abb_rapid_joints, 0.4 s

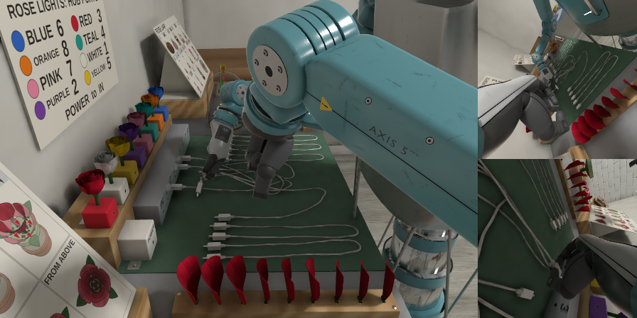R joints 26 34 -34 97 58 -56 -71, 495 -169 47, 46 -6 -89, 3 100 -5, 1, tips 19 34 107, 19 57 108, 7 43 66. L joints 40 67 -29 130 94 -71 -44, 378 220 259, 25 0 -97, 0 100 0, 8, tips 17 -30 106, 18 -63 108, 6 -44 74. Torso joints 328. Base. Camera 388 608 512, 3 -88 -48, -100 -1 -3
T_ROB_R: MoveAbsJ [26.2,34.1,-34.5,97.0,57.7,-55.6,-71.1], vmax, fine, tool0;
T_ROB_R: g_MoveTo 1.1;
T_ROB_R: Set_thumb [18.7,34.2,106.9];
T_ROB_R: Set_index [18.8,57.4,108.5];
T_ROB_R: Set_middle [6.8,43.3,65.9];
T_ROB_L: MoveAbsJ [39.9,67.1,-28.5,130.2,93.7,-70.6,-44.3], vmax, fine, tool0;
T_ROB_L: g_MoveTo 8.2;
T_ROB_L: Set_thumb [17.4,-30.1,106.2];
T_ROB_L: Set_index [18.1,-63.0,107.7];
T_ROB_L: Set_middle [6.3,-43.6,74.3];
Set_torso [328.3];
Set_base [0.0,0.0,0.0];

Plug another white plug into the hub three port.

T_ROB_R: MoveAbsJ [33.3,33.4,-34.0,79.4,69.1,-55.1,-88.2], vmax, fine, tool0;
T_ROB_R: g_MoveTo 0.3;
T_ROB_R: Set_thumb [20.5,55.1,93.4];
T_ROB_R: Set_index [22.7,36.6,93.4];
T_ROB_R: Set_middle [6.8,43.3,63.3];
T_ROB_L: MoveAbsJ [39.8,67.2,-28.5,130.3,93.7,-70.6,-44.3], vmax, fine, tool0;
T_ROB_L: g_MoveTo 8.7;
T_ROB_L: Set_thumb [17.9,-29.3,106.6];
T_ROB_L: Set_index [17.5,-63.5,107.8];
T_ROB_L: Set_middle [6.3,-43.2,74.3];
